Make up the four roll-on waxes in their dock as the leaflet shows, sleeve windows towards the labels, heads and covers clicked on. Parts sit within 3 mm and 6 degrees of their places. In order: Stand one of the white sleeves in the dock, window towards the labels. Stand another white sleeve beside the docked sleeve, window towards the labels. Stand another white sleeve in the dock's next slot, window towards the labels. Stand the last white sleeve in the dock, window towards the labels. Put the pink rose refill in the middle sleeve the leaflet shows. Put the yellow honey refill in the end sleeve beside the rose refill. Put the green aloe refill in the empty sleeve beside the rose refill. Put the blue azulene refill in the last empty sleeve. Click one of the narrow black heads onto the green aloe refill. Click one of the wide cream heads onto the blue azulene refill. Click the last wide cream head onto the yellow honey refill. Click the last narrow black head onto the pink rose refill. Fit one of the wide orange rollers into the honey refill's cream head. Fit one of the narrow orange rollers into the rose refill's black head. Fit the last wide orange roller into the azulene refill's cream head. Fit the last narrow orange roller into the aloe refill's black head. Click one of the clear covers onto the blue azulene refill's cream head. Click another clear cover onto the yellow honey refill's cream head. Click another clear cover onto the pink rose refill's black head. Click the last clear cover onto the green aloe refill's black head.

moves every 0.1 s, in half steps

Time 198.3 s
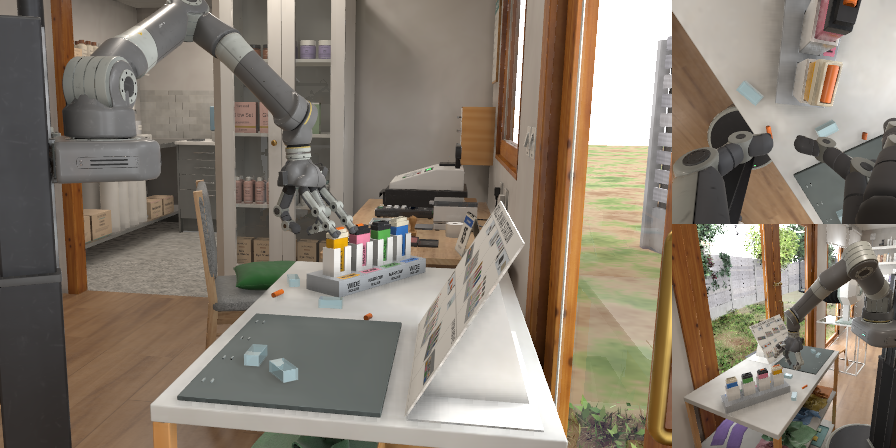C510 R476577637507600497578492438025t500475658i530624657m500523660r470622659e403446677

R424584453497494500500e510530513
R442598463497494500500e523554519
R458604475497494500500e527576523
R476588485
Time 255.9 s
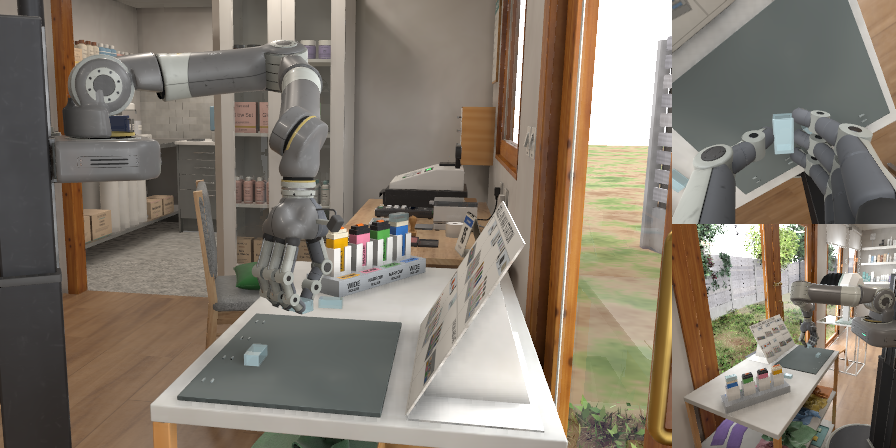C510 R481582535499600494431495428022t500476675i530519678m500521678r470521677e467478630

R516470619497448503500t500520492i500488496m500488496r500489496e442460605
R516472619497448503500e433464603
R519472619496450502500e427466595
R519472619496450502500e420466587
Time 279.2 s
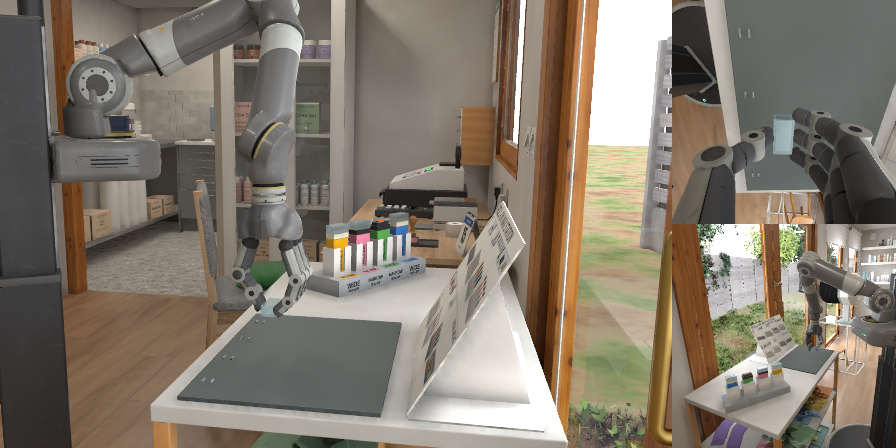C510 R471585540503600498598496479021t500476675i530519678m500520678r470520677e462447607

R544470611498512499500
R543470610498512499500
R546472610496514499500e449490612
R544474611496514499500e445500611
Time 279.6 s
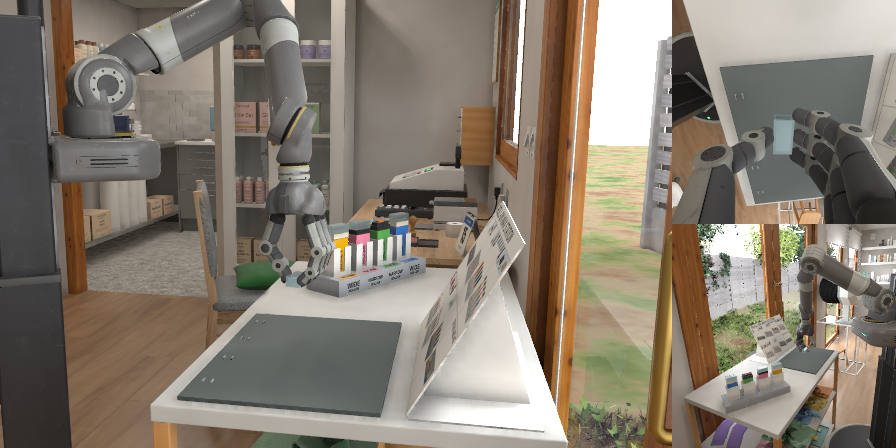C510 R480579564504600495595494469021t500476675i530519678m500520678r470520677e452442631

R544474611498514499500e441502600
R546474610498514499500
R546474610497514497500
R546474613497514497500
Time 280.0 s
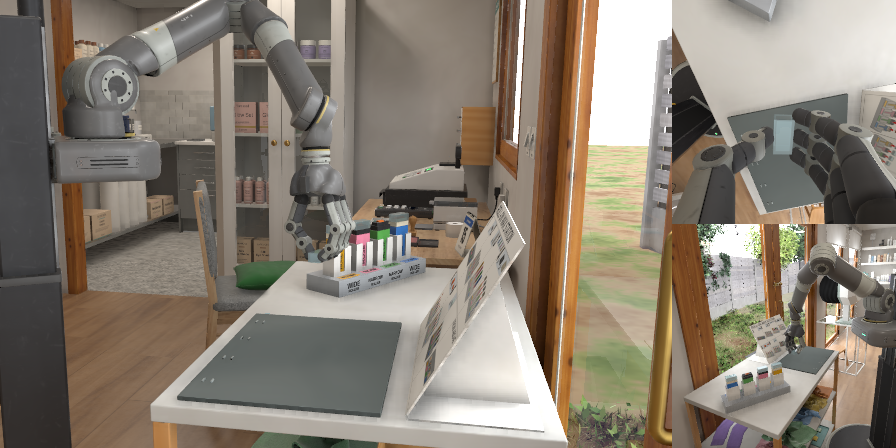C510 R490572589505600492591492459021t500476675i530519678m500520678r470520677e438443652

R544476611497514497500e440522573
R546476610497514497500e444528568
R544476611497514497500e449530556
R544478611497514497500e456532549
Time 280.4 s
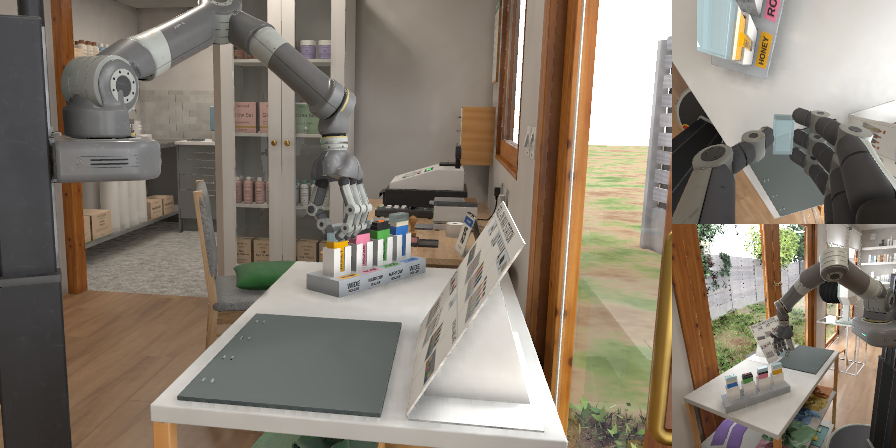C510 R500567613506599489586489450021t500476675i530519678m500520678r470520677e426449667

R546478610498516496500e462534541
R546478613498514496500e469536536
R546480613498514496500e477538530
R546482613498514496500e484540525
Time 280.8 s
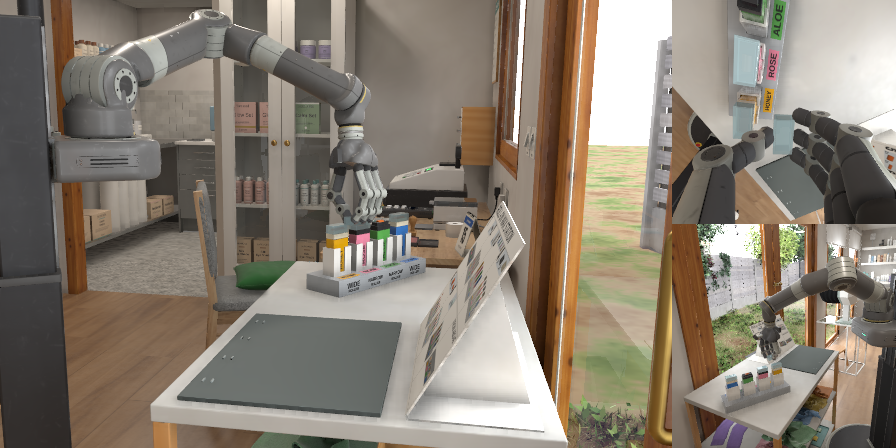C510 R510562638507599486579486441021t500476675i530519678m500520678r470520677e418457676

R546484610498514496500e494542519
R546486613500512497500e504544514
R546490613500510497500
R544498609500508497500
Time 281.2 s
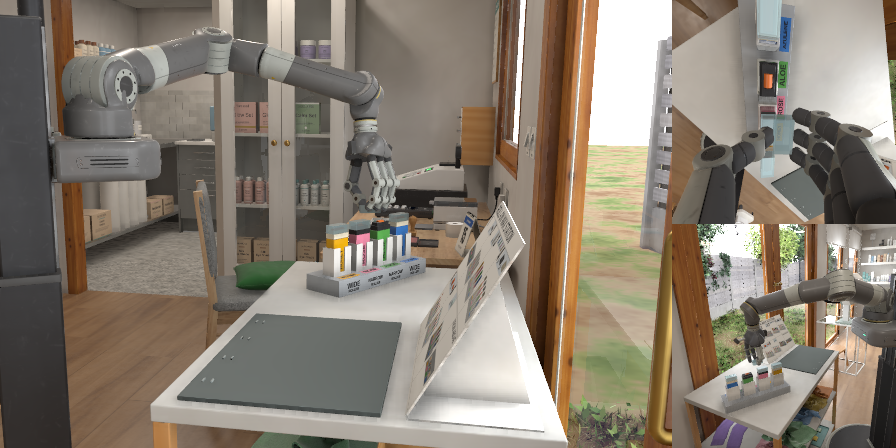C510 R520559663507598483573483434021t500476675i530519678m500520678r470520677e419467679

R542508602500506497500
R531518574
R519526542
R508518518503500500500
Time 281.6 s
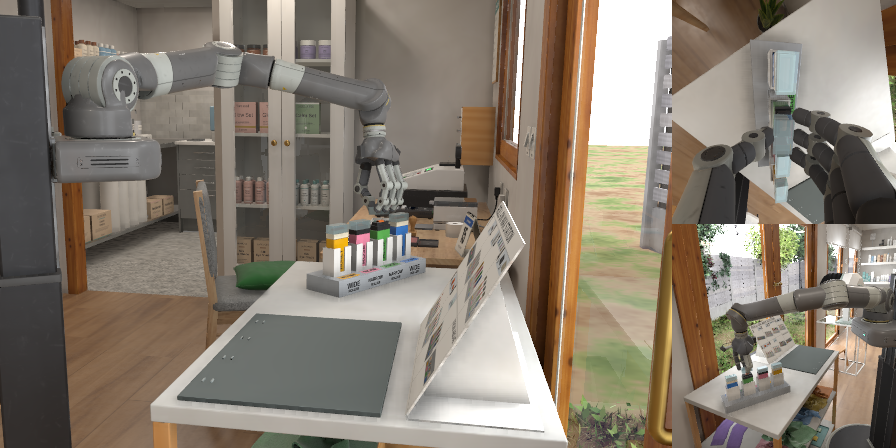C510 R526564677507598482572482433021t500476675i530519678m500520678r470520677e424475678

hold
hold
hold
R500508497501498498500
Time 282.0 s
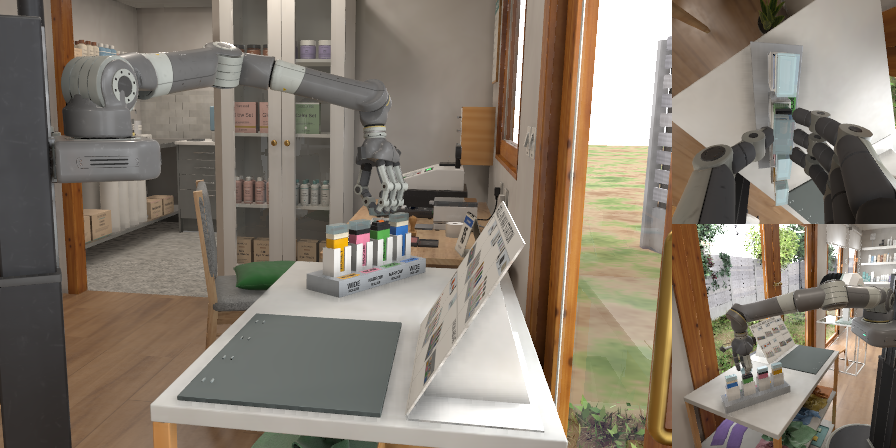C510 R526564677508598483572483432021t500476675i530519678m500520678r470520677e425476678

R501516496500496500500
R501516496
R501510496
R500508494
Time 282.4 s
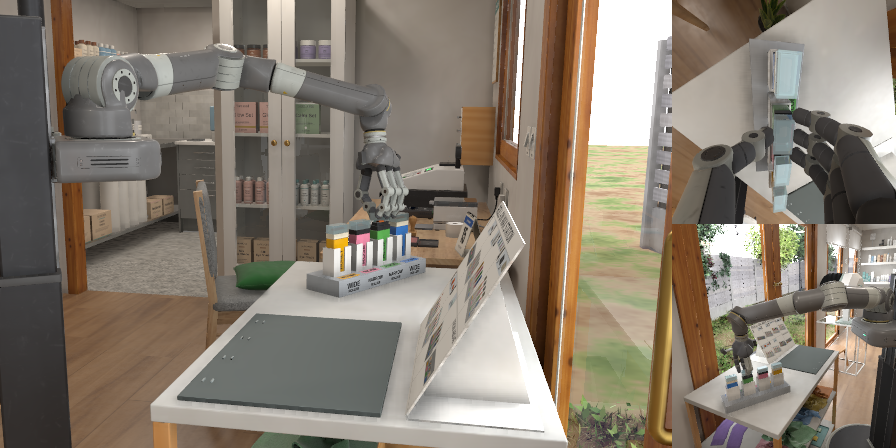C510 R526567676508598483573483434021t500476675i530519678m500520678r470520677e425477678

R499506492
R502504491507500501500
R502504494515500505500
R501504493519500506500e516484487
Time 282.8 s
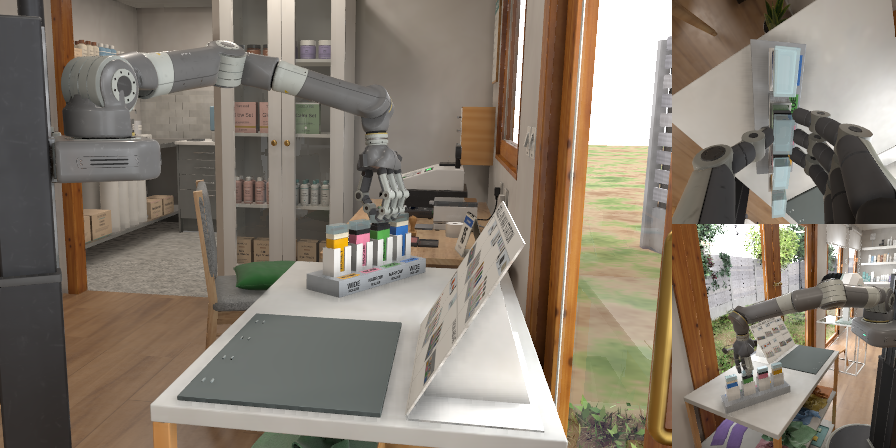C510 R526568675506599490573489433021t500476675i530519678m500520678r470520677e427475677

R501504493517500504500
R501508498510500503500
R500512503
R499514502
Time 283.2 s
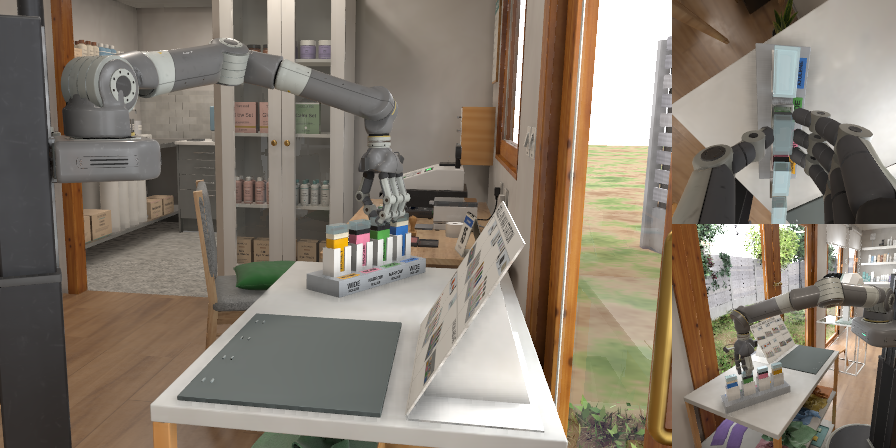C510 R527569675504600496573495432021t500476675i530519678m500520678r470520677e429474675

R500512500
R500512500
Rt500521492i500487495m500487495
R499506502
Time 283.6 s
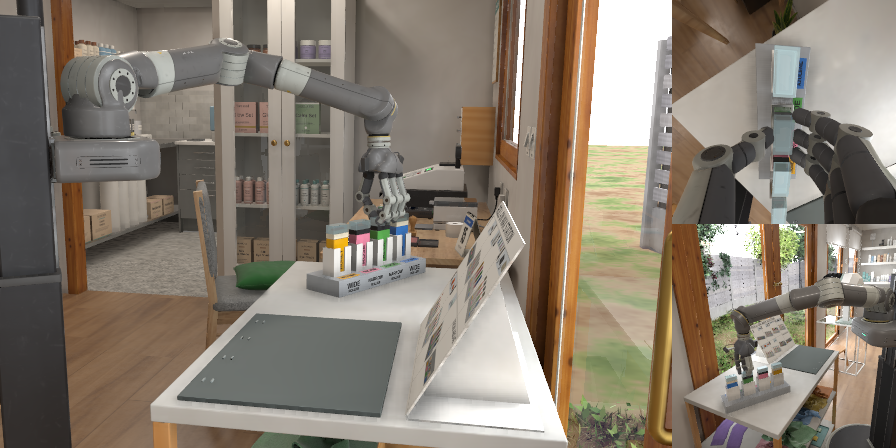C510 R527570675504600496573495432021t500476675i530519678m500520678r470520677e429474675

R499500502
R500490500
R500480500
R500482500
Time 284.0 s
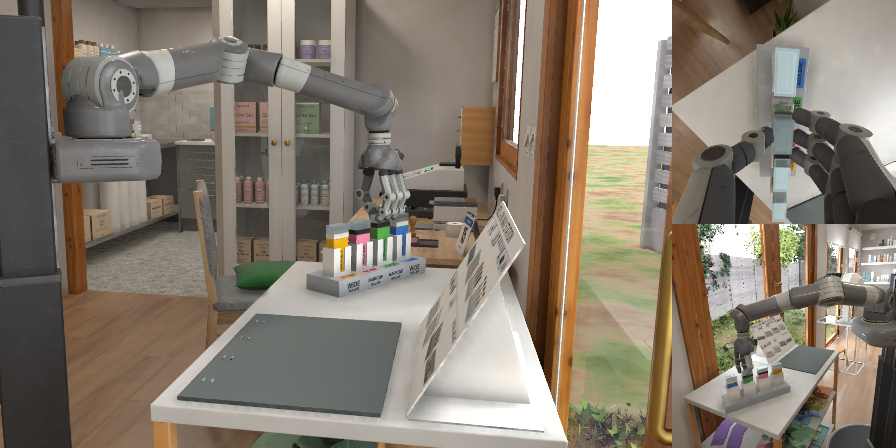C510 R526567675504600496573495432021t500476675i530519678m500520678r470520677e429472675

hold
R501498498
hold
hold
hold
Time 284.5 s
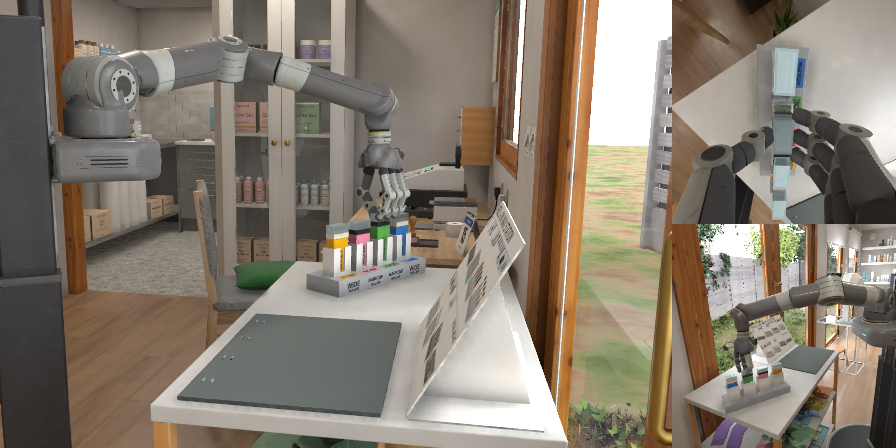C510 R527567675504600496573495432021t500476675i530519678m500520678r470520677e429472675

hold
R500510500
R500520500t500516495i500490497m500490497r500492498
R500516500t500506498i500497499m500497499r500497499
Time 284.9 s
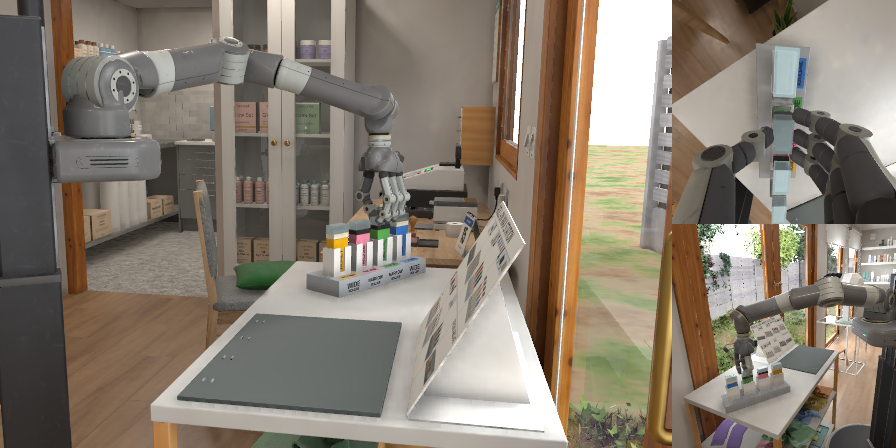C510 R527569675504600496573495432022t500476675i530519678m500520678r470520678e429473675

Rt500499500i500501500m500501500r500501500
Rt500498500i500502500m500502500r500502500
Rt500497500i500503500m500503500r500503500
Rt500496500i500504500m500504500r500504500
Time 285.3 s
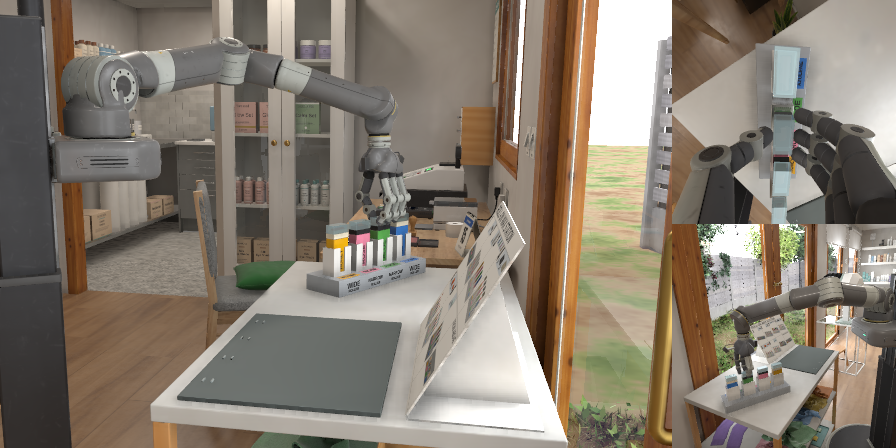C510 R527569675504600496573495432027t500473675i530522678m500523678r470522678e429473675

Rt500494500i500509500m500507500r500507500
Rt500496500i500507500m500505500
Rt500498500i500504500
hold
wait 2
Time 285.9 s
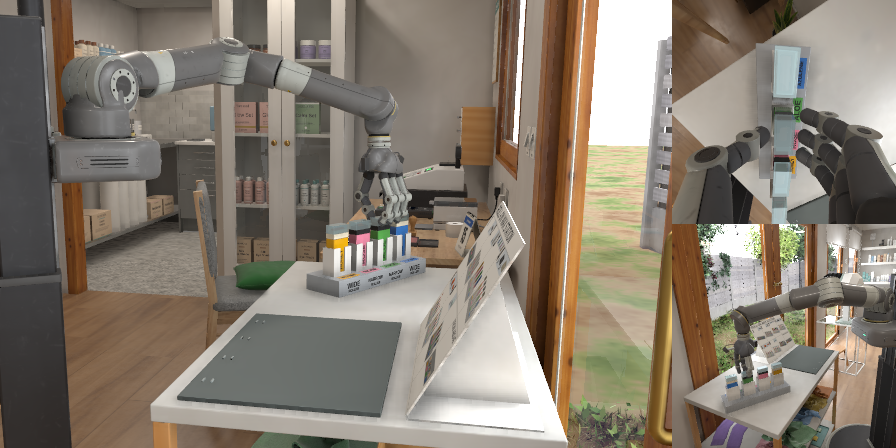C510 R527570675504600496573495432037t500469675i530529678m500529678r470529678e429473675

R498478499
R493454496t500495500i500505500m500505500r500505500
R473432485502500501500t500487500i500513500m500513500r500513500e473452504
R452420473503500503500t500484500i500516500m500516500r500516500e456434505
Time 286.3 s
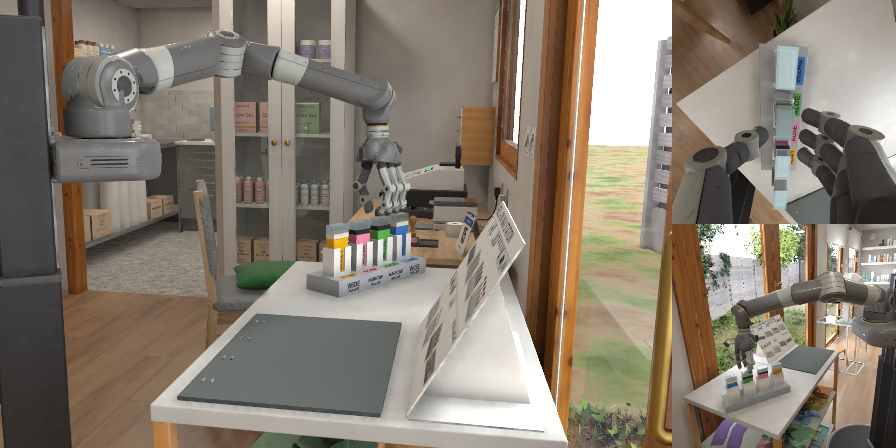C510 R524561674504600497573495432045t500465676i530533678m500533678r470533678e426467675

R439416466503500505500e452422498
R435424465503500508500e454424492
R448450471e464446493
R464476480e476470498
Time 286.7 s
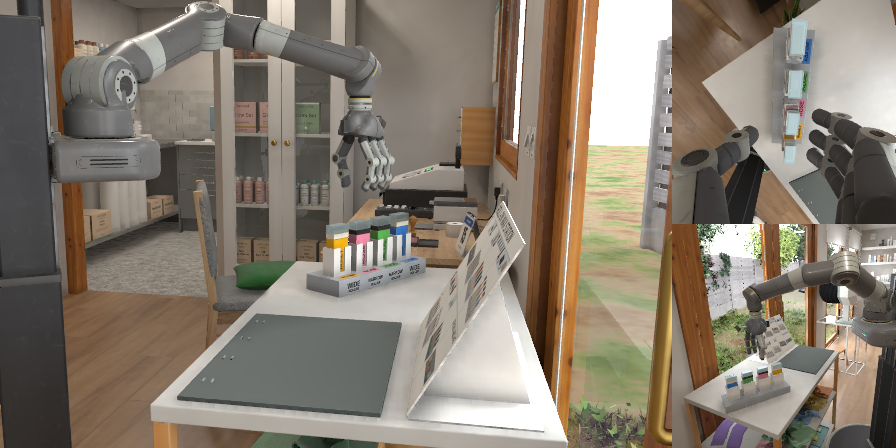C510 R511545667501600500573499432069t500453675i530545678m500545678r470545678e415452675

R482492490e490490499
hold
hold
hold
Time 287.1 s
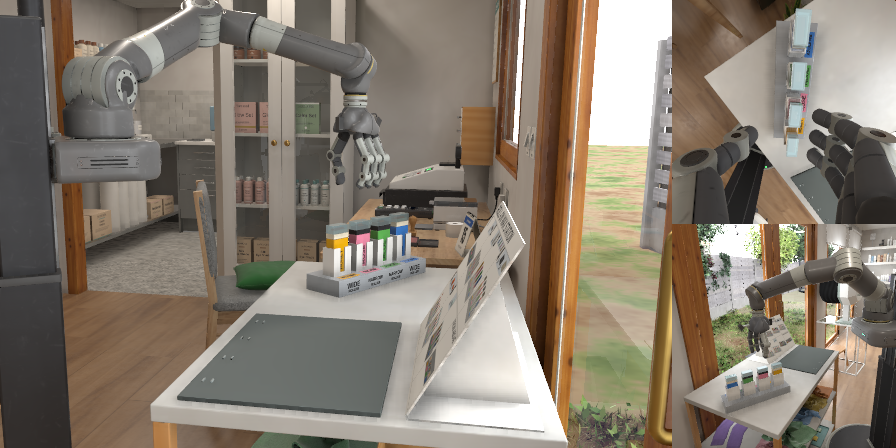C510 R509544666500600500573500432069t500453675i530545678m500545678r470545678e414450675

hold
hold
hold
hold
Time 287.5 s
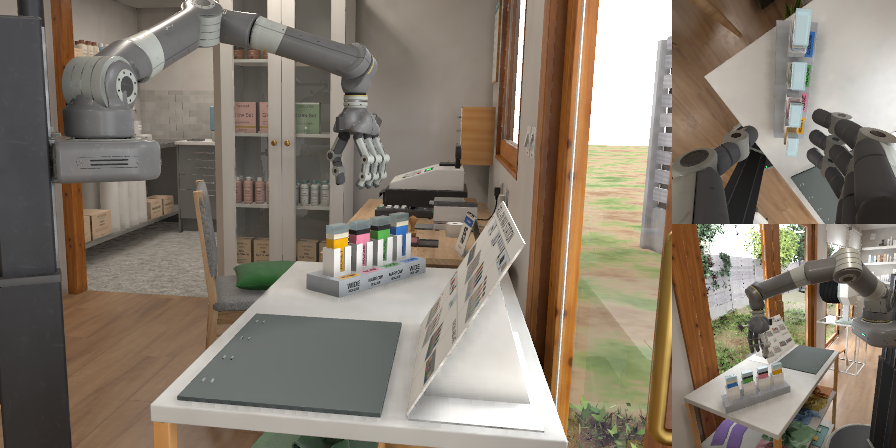C510 R509544666500600499573500432069t500453675i530545678m500545678r470545678e414450675

hold
hold
hold
hold
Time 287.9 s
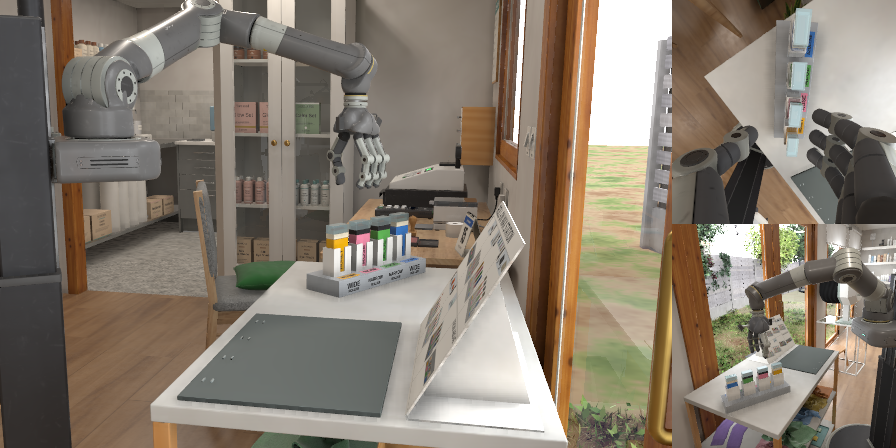C510 R509544666500600499573500432069t500453675i530545678m500545678r470545678e414450675

done
